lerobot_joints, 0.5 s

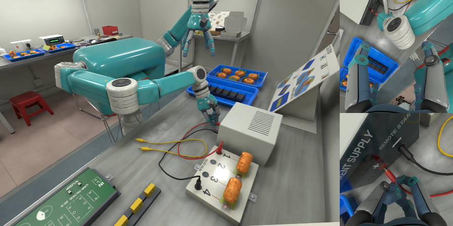R joints 99 15 -74 78 -120 81 77, 551 77 30, 52 7 -85, -84 -13 -52, 0, tips 0 16 97, 7 0 121, 0 -15 75, -8 0 121. L joints 141 53 -93 89 -44 97 -26, 402 118 294, 0 0 -100, 0 -100 0, 126, tips 0 73 123, 73 0 123, 0 -73 123, -73 0 123. Torso joints 279. Base. Camera 798 -442 469, -58 58 -58, 72 69 -2
{"right_j1.pos": 98.6, "right_j2.pos": 14.7, "right_j3.pos": -74.2, "right_j4.pos": 78.0, "right_j5.pos": -119.7, "right_j6.pos": 81.5, "right_j7.pos": 77.3, "right_grip.pos": 0, "right_thumb_x.pos": 0.0, "right_thumb_y.pos": 16.0, "right_thumb_z.pos": 97.4, "right_index_x.pos": 7.1, "right_index_y.pos": 0.0, "right_index_z.pos": 121.1, "right_middle_x.pos": 0.0, "right_middle_y.pos": -15.2, "right_middle_z.pos": 74.9, "right_ring_x.pos": -8.3, "right_ring_y.pos": 0.0, "right_ring_z.pos": 121.3, "left_j1.pos": 141.1, "left_j2.pos": 53.3, "left_j3.pos": -93.2, "left_j4.pos": 89.4, "left_j5.pos": -44.3, "left_j6.pos": 97.1, "left_j7.pos": -26.0, "left_grip.pos": 100, "left_thumb_x.pos": 0.0, "left_thumb_y.pos": 72.7, "left_thumb_z.pos": 123.1, "left_index_x.pos": 72.8, "left_index_y.pos": 0.0, "left_index_z.pos": 123.1, "left_middle_x.pos": 0.0, "left_middle_y.pos": -72.8, "left_middle_z.pos": 123.1, "left_ring_x.pos": -72.8, "left_ring_y.pos": 0.0, "left_ring_z.pos": 123.1, "t1.pos": 278.7, "forward.pos": 0.0, "left.pos": 0.0, "turn_left.pos": 0.0}

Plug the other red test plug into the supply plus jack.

{"right_j1.pos": 99.0, "right_j2.pos": 14.7, "right_j3.pos": -73.9, "right_j4.pos": 77.8, "right_j5.pos": -119.4, "right_j6.pos": 81.7, "right_j7.pos": 76.9, "right_grip.pos": 0, "right_thumb_x.pos": 0.0, "right_thumb_y.pos": 23.2, "right_thumb_z.pos": 85.1, "right_index_x.pos": -6.1, "right_index_y.pos": -1.0, "right_index_z.pos": 113.0, "right_middle_x.pos": 0.0, "right_middle_y.pos": -17.2, "right_middle_z.pos": 79.4, "right_ring_x.pos": 4.1, "right_ring_y.pos": 2.0, "right_ring_z.pos": 114.0, "left_j1.pos": 141.1, "left_j2.pos": 53.3, "left_j3.pos": -93.2, "left_j4.pos": 89.4, "left_j5.pos": -44.3, "left_j6.pos": 97.1, "left_j7.pos": -26.0, "left_grip.pos": 100, "left_thumb_x.pos": 0.0, "left_thumb_y.pos": 72.7, "left_thumb_z.pos": 123.1, "left_index_x.pos": 72.8, "left_index_y.pos": 0.0, "left_index_z.pos": 123.1, "left_middle_x.pos": 0.0, "left_middle_y.pos": -72.8, "left_middle_z.pos": 123.1, "left_ring_x.pos": -72.8, "left_ring_y.pos": 0.0, "left_ring_z.pos": 123.1, "t1.pos": 278.7, "forward.pos": 0.0, "left.pos": 0.0, "turn_left.pos": 0.0}
